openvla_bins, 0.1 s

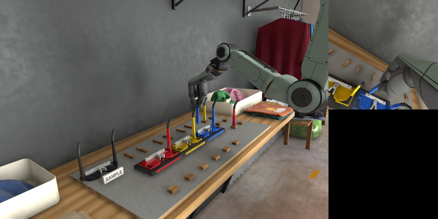R 150 -25 1087, 0 96 29, -67 -21 71, 0, tips 20 46 148, 22 69 150, 8 54 76, -13 51 67. Base. Camera 436, -5 -96 -26

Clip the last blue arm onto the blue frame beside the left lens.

127 135 126 128 128 128 1 128 128 128 128 128 128 128 128 128 128 128 128 128 128 128
